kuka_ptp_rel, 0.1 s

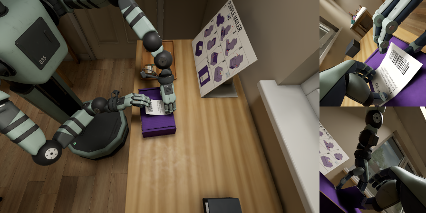R joints 35 29 93 110 -74 20 -164, 525 -55 903, 90 15 -41, 40 5 91, 35, tips 12 16 104, 18 63 105, 3 63 105, -11 64 102. L joints 105 6 50 65 20 -23 -72, 602 -27 867, -1 0 -100, -48 88 1, 45, tips 13 -11 104, 18 -71 105, 3 -66 104, -11 -67 102. Torso joints 685. Base. Camera 655 -360 1476, -11 46 -88, 97 23 0

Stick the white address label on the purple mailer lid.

R: PTP_REL {A1 -0.01, A2 0.01, A3 -0.01, A4 0.05, A5 -0.03, A6 -0.02, A7 -0.04}
R: GRIP(34.4)
L: PTP_REL {A1 0.25, A2 0.14, A3 0.09, A4 0.59, A5 0.08, A6 0.30, A7 0.15}
L: GRIP(51.5)
L: SET_middle({middle_x -0.7, middle_y -1.0, middle_z 1.1})
